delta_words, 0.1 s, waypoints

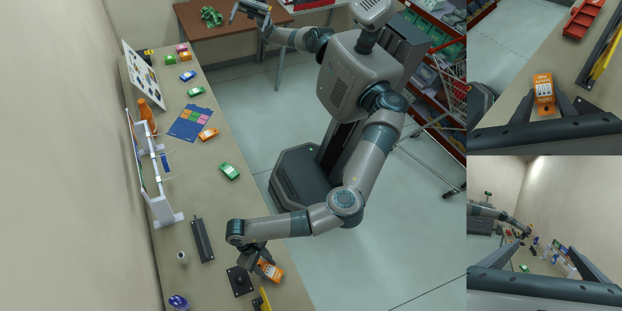R 53 618 1105, -25 7 -97, -95 -22 23, 128. L 127 1072 239, 46 85 -25, -49 0 -87, 49. Base. Camera 1093, 0 81 58, 100 0 0

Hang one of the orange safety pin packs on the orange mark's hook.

R right 0 tipaway 0 L left 6 up 21 away 5 tipaway 0 close 4 B500501500
